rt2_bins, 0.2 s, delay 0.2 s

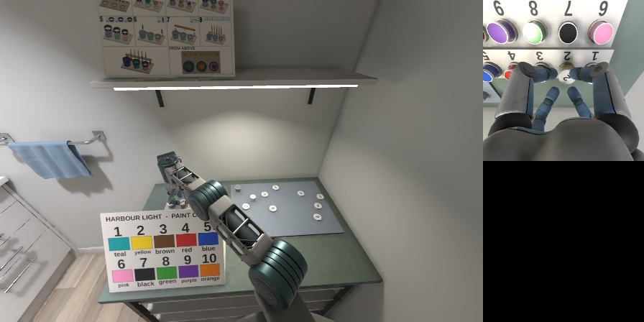R 628 450 895, 13 1 -99, 66 74 9, 33, tips 0 -28 156, 28 0 157, 0 24 154, -25 0 154. Base. Camera 27 164 1564, 81 -1 -59, -2 -100 0

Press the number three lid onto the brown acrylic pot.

0 138 93 127 128 129 128 184 128 127 128 128 128 128 128 130 128 127 128 128 128 128 128
